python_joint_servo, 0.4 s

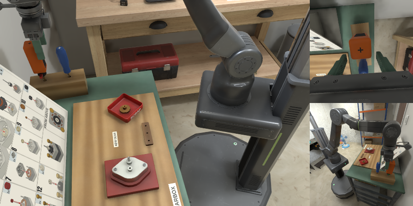R joints -19 46 47 1 84 -5, 689 156 1054, 5 3 -100, 42 -91 0, 72. Torso joints 435. Base. Camera 178 780 1564, 15 -67 -73, -98 -22 0
arm.servo_j([-0.340, 0.804, 0.825, 0.010, 1.459, -0.091])
arm.gripper.move(0.072)
torso.move(0.435)
base.move(0.000, 0.000, 0.000)

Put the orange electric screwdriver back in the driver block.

arm.servo_j([-0.329, 0.616, 1.006, 0.010, 1.468, -0.102])
arm.gripper.move(0.110)
